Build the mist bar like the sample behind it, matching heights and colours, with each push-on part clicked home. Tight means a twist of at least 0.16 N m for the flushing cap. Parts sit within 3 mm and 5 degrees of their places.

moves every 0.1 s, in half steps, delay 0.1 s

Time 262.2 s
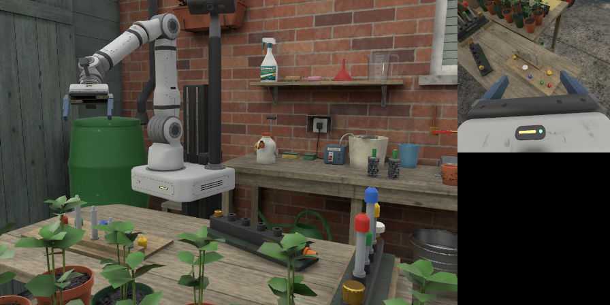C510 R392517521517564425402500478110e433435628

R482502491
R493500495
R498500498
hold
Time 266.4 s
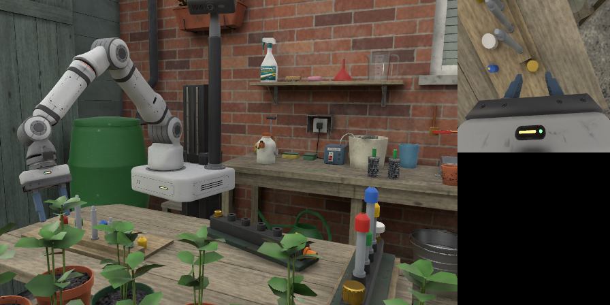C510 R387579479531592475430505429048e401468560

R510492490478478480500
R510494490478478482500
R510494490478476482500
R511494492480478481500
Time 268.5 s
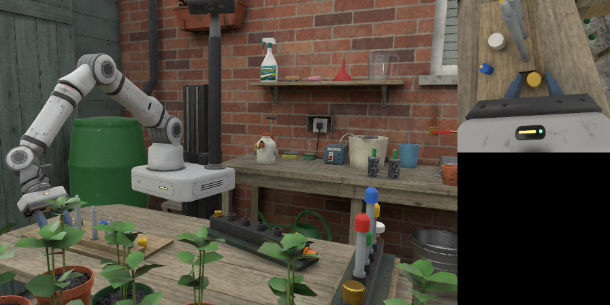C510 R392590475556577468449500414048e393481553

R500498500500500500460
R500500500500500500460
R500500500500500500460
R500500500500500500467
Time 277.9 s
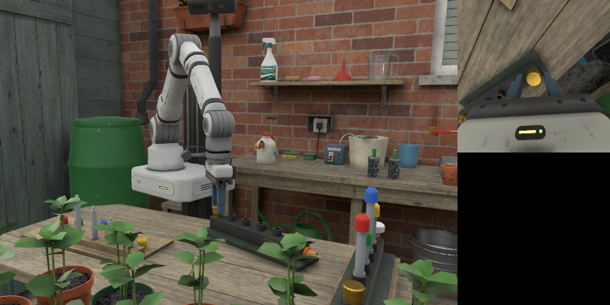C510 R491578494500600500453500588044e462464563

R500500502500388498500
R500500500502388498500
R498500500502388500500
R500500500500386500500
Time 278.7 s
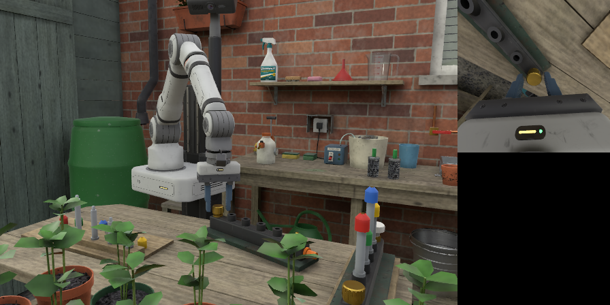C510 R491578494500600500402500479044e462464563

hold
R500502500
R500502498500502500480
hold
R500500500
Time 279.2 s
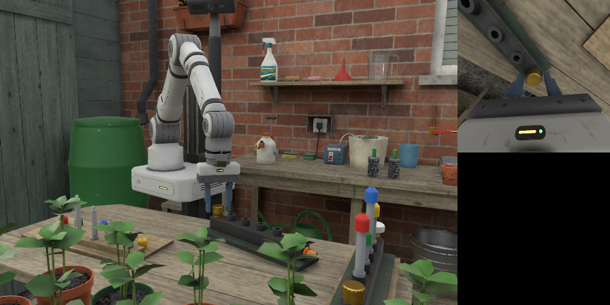C510 R491578494500600500402500480044e462464562

hold
hold
hold
hold
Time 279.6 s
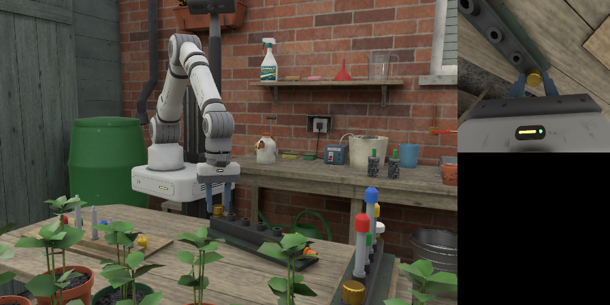C510 R491578494500600500402500480030e462464562

hold
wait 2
R500500500500542500490
R500500500500586500500
R500502500500610502500
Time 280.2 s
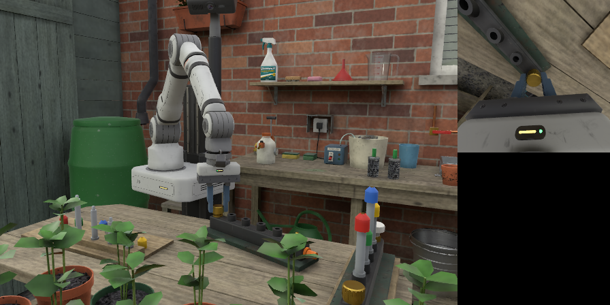C510 R491578494500600500400500499030e462464562

R500502500500612502500
R500502500500612502500
R500502500500612502500
R500504500500612502500
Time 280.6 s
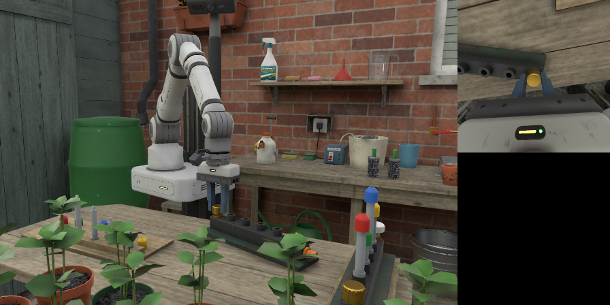C510 R491578494501600500428500569030e462464562

R500504500501612504500
R502504500501612504500
R502504500500612502500
R502504498500612502500
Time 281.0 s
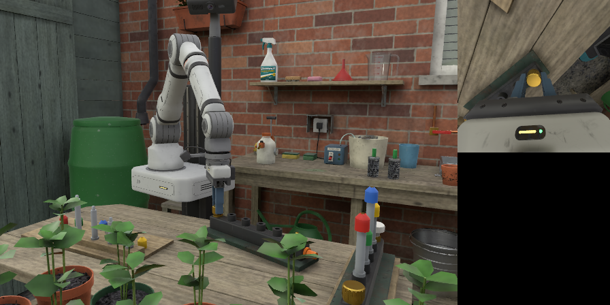C510 R491578494500600500498500600030e462464562

R502504498500612502500
R502504498500612502500
R502504498500612500500
R502504498500612500500
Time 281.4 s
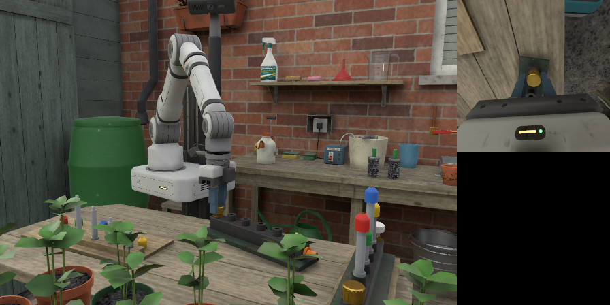C510 R491578494500600500569500573030e462464562

R502504498500612502500
R502504498498612502500
R499504496498612502500
R499504496498612502500
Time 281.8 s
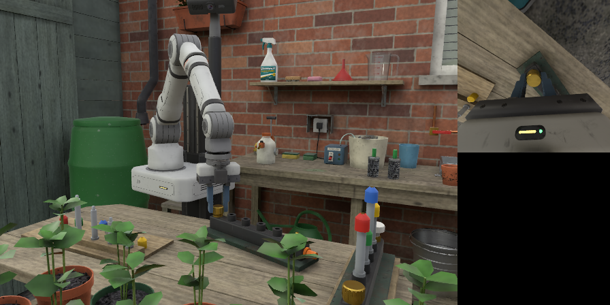C510 R491578494500600500600500503030e462464562

R499504496498612502500
R499504496500612502500
R499504496501612504500
R499504496501612504500
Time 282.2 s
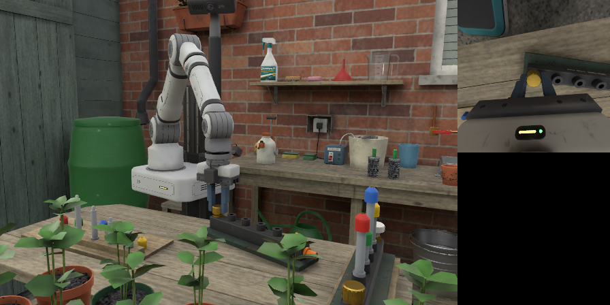C510 R491579494501600500573499432030e462464562

R500504498501610504500
R498504498500612502500
R498504498500612502500
R498504498500612502500
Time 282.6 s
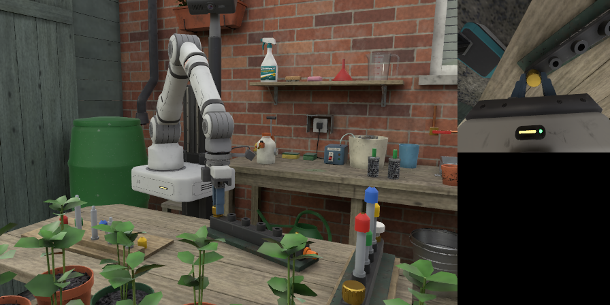C510 R491579494501600500504500400030e462464562

R498504498500612502500
R498504498501612504500
R498504498501604504500
R498504498500568502500
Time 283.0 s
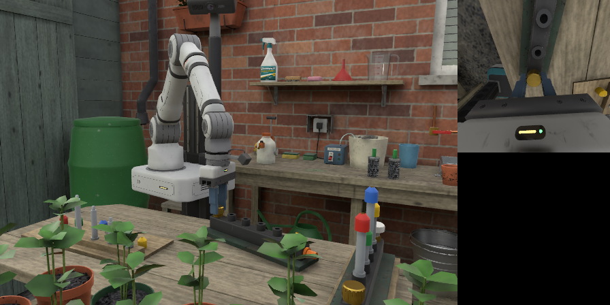C510 R491579494500600500433500426030e462464562

hold
hold
R500504500500500502500
hold
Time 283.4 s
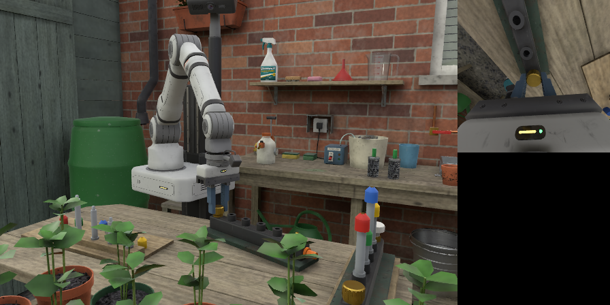C510 R491579494500600500419500442030e462464562

hold
hold
R500502500500500500510
R500500500500492500500
R500500500500456500500
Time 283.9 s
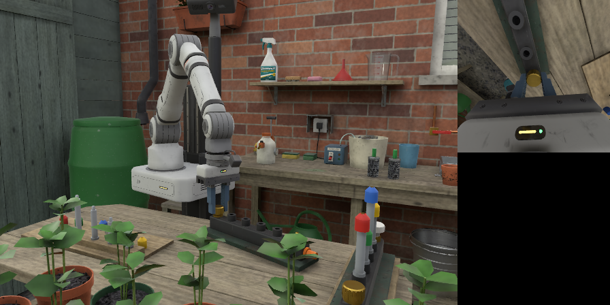C510 R491579494500600500418500442035e462464562

R498498500500416500500
R500498500500392500500
R500500500500388500500
R500500500500388498500
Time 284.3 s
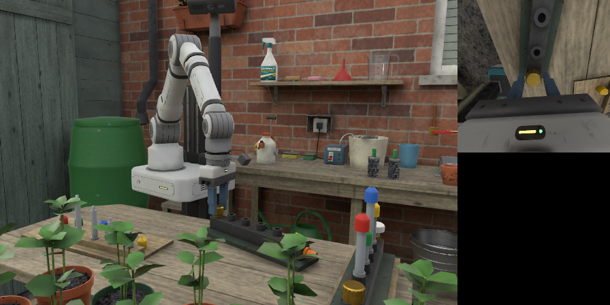C510 R491579494500600500463500407040e462464562

R500500500502388498500
R500500500502388500500
R500500500500388500500
R500500500500388498500
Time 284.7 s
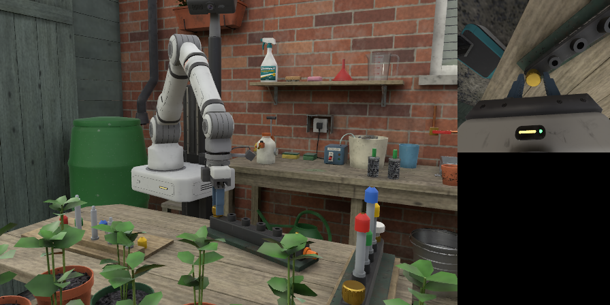C510 R491579494500600500540501408040e462464562

R498498500500388498500
R500500500502388500500
R500500500500388500500
R500500500500388498500
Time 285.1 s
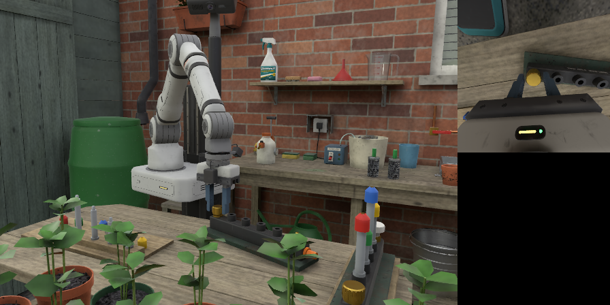C510 R491579494500600500593500463040e462464562

R500498500500388498500
R500500500502388500500
R500500500502388500500
R500500500500388500500
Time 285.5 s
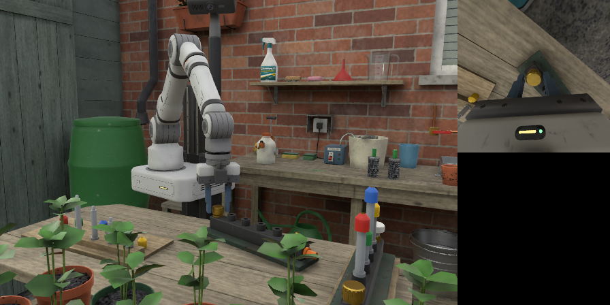C510 R491579494500600500592500539040e462465562

R500498500500388498500
R500500502500388498500
R500500500500390500500
R500500500500390500500
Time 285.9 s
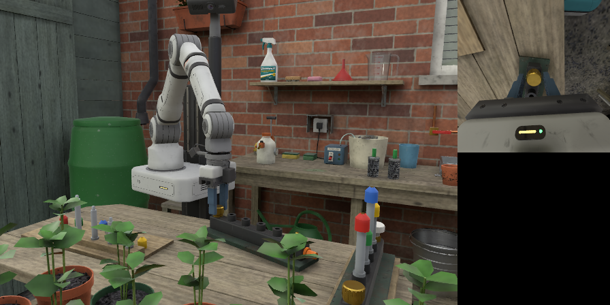C510 R491579494500600500538500593040e462464562

R500500500500388500500
R500500500502388498500
R500500500502388498500
R500500500500388500500
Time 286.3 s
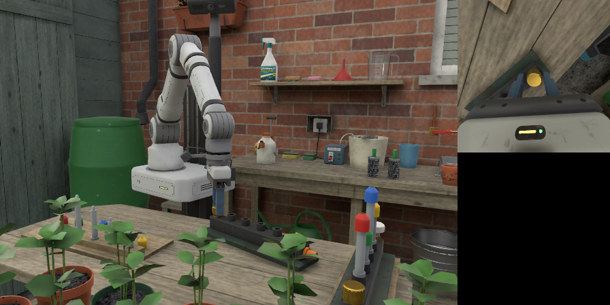C510 R491579494500600500462500592040e462464562

R500500500500388500500
R500498500500388498500
R500500500500388498500
R498500500500388498500
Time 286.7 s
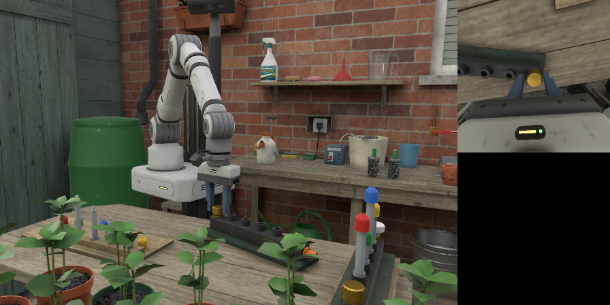C510 R491579494500600500408500539040e462464562

R500500500500396500500
R500498500500432500500
R500500500500472500500
hold
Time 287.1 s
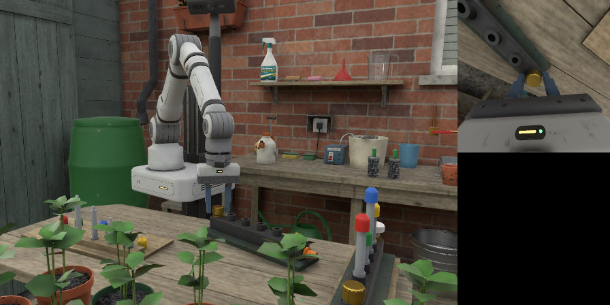C510 R491579494500600500402500480040e462464562

R500500500500500500484
hold
hold
hold
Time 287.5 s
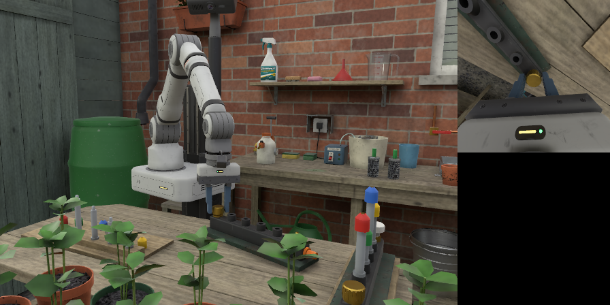C510 R491579494500600500402500480031e462464562

hold
hold
R500500500500544500500
R500500500500588500490
R500500500500610500500
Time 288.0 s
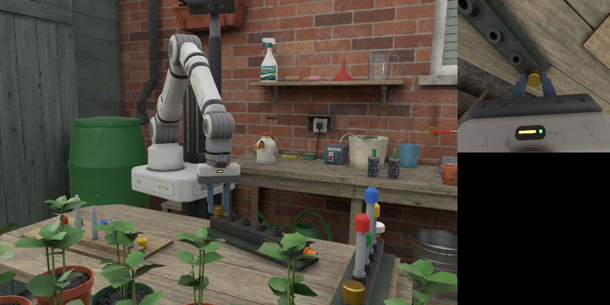C510 R491579494500600500400500499030e462464562

R500502500500610502500
R500502500500612502500
R500502500500612502500
R500502500500612502500
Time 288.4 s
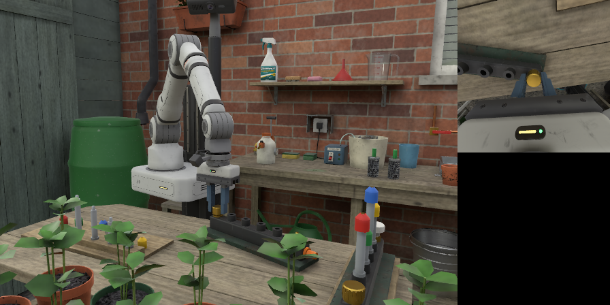C510 R491579494500600500428500569030e462464562

R502504500500612502500
R502504500500612502500
R502504500500612502500
R502504500500612502500
